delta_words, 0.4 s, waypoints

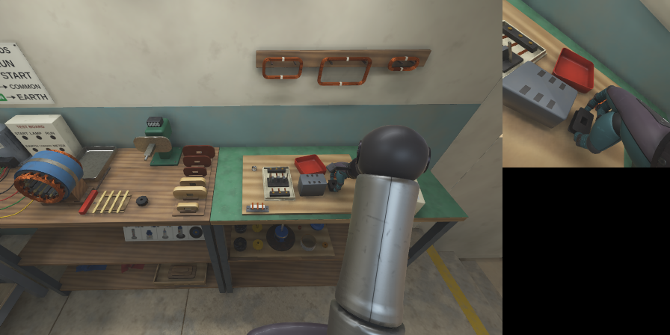R 334 678 615, -5 100 0, -1 0 100, 26, tips 15 19 124, 16 75 125, 6 45 63, -10 43 56, -22 42 51. Camera 730, 0 69 72, 100 0 0

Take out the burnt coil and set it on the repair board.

R down 17 near 1 tipaway 0 close 15t501517496i502482496m500500500r500500500l500500500
